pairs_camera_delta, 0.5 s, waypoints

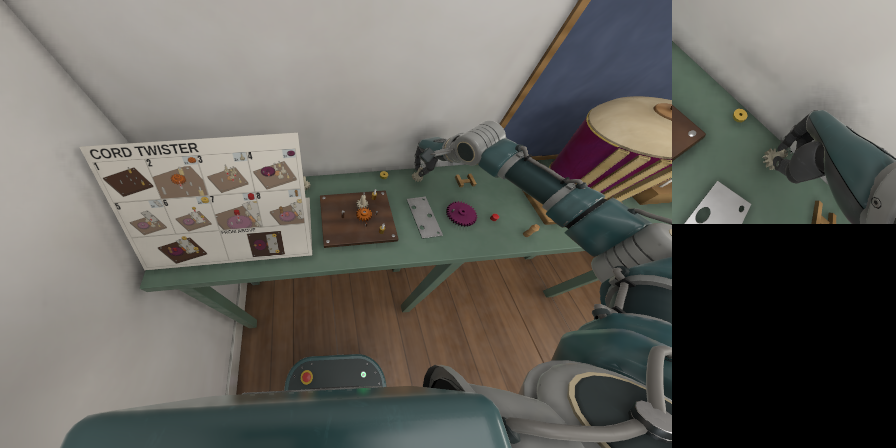R 251 -161 722, -2 47 88, -28 -85 45, 0, tips 15 36 124, 16 58 125, 7 44 65, -10 40 58, -21 40 52. Base. Camera 1360, 0 -53 -85

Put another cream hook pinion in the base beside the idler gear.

position x=-58 y=+36 z=-67 rotation rx=+0.3 ry=+2.4 rz=+3.9 thumb thumb_x=+1 thumb_y=+8 thumb_z=-2 index index_x=+0 index_y=-6 index_z=-2 middle middle_x=+0 middle_y=+1 middle_z=-2 ring ring_x=+0 ring_y=+2 ring_z=-1 little little_x=+0 little_y=+1 little_z=-1 | base forward=+0 left=+0 turn_left=+0.0
